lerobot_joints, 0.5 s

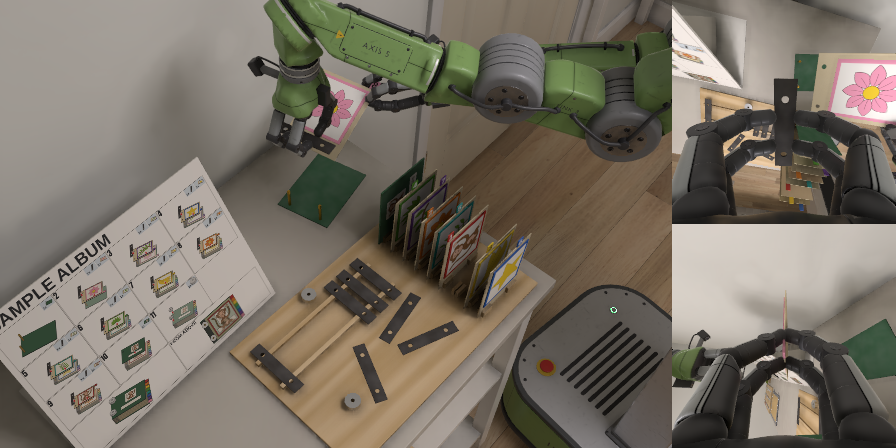R joints -48 12 45 27 72 -9 95, 547 371 231, 56 81 -14, 15 -27 -95, 0, tips 19 -3 143, 18 6 146, -18 7 145, -18 -4 144. L joints 40 32 59 18 54 -140 124, 498 558 274, 1 0 -100, 34 -94 0, 16, tips 18 17 130, 18 -16 130, -18 -16 130, -18 17 130. Torso joints 771. Base. Camera -231 1064 1236, 47 -37 -80, -63 -78 -1
{"right_j1.pos": -47.6, "right_j2.pos": 11.7, "right_j3.pos": 45.1, "right_j4.pos": 27.4, "right_j5.pos": 72.4, "right_j6.pos": -9.4, "right_j7.pos": 95.3, "right_grip.pos": 0, "right_thumb_x.pos": 18.7, "right_thumb_y.pos": -2.9, "right_thumb_z.pos": 143.5, "right_index_x.pos": 18.4, "right_index_y.pos": 5.7, "right_index_z.pos": 145.8, "right_middle_x.pos": -18.4, "right_middle_y.pos": 6.6, "right_middle_z.pos": 144.6, "right_ring_x.pos": -18.4, "right_ring_y.pos": -4.4, "right_ring_z.pos": 143.8, "left_j1.pos": 40.3, "left_j2.pos": 32.5, "left_j3.pos": 58.9, "left_j4.pos": 17.8, "left_j5.pos": 54.1, "left_j6.pos": -140.1, "left_j7.pos": 123.8, "left_grip.pos": 13, "left_thumb_x.pos": 18.4, "left_thumb_y.pos": 16.6, "left_thumb_z.pos": 130.2, "left_index_x.pos": 18.4, "left_index_y.pos": -15.7, "left_index_z.pos": 130.1, "left_middle_x.pos": -18.4, "left_middle_y.pos": -15.7, "left_middle_z.pos": 130.2, "left_ring_x.pos": -18.4, "left_ring_y.pos": 16.6, "left_ring_z.pos": 130.3, "t1.pos": 770.5, "forward.pos": 0.0, "left.pos": 0.0, "turn_left.pos": 0.0}

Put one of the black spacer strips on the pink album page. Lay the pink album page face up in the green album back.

{"right_j1.pos": -47.7, "right_j2.pos": 10.7, "right_j3.pos": 46.6, "right_j4.pos": 27.2, "right_j5.pos": 72.0, "right_j6.pos": -9.2, "right_j7.pos": 95.6, "right_grip.pos": 0, "right_thumb_x.pos": 18.4, "right_thumb_y.pos": 24.7, "right_thumb_z.pos": 124.3, "right_index_x.pos": 18.4, "right_index_y.pos": -37.6, "right_index_z.pos": 110.4, "right_middle_x.pos": -18.4, "right_middle_y.pos": -35.3, "right_middle_z.pos": 112.3, "right_ring_x.pos": -18.4, "right_ring_y.pos": 35.2, "right_ring_z.pos": 113.3, "left_j1.pos": 40.4, "left_j2.pos": 31.4, "left_j3.pos": 60.4, "left_j4.pos": 17.9, "left_j5.pos": 54.7, "left_j6.pos": -140.7, "left_j7.pos": 124.1, "left_grip.pos": 1, "left_thumb_x.pos": 18.4, "left_thumb_y.pos": 12.5, "left_thumb_z.pos": 128.0, "left_index_x.pos": 18.4, "left_index_y.pos": -8.9, "left_index_z.pos": 126.9, "left_middle_x.pos": -18.4, "left_middle_y.pos": -7.7, "left_middle_z.pos": 125.6, "left_ring_x.pos": -18.4, "left_ring_y.pos": 8.7, "left_ring_z.pos": 126.2, "t1.pos": 770.5, "forward.pos": 1.4, "left.pos": 0.0, "turn_left.pos": 0.0}
